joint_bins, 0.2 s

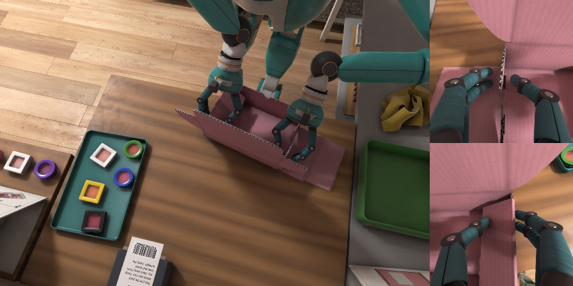R joints 131 17 -122 108 -124 53 46, 470 57 59, 57 7 -82, 5 -100 -6, 42, tips 0 -30 146, 12 29 147, -12 29 147. L joints 37 70 -43 135 -164 73 -16, 467 268 44, 70 4 -71, 1 -100 -4, 30, tips 0 24 145, 12 -23 147, -12 -23 147. Torso joints 443. Base. Camera 822 241 817, -34 -19 -92, -46 89 -1

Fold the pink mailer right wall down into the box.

128 128 128 128 128 128 128 55 128 129 128 128 127 128 128 127 127 128 128 128 128 128 128 128 61 128 128 128 128 128 128 128 128 128 128 128 128 128
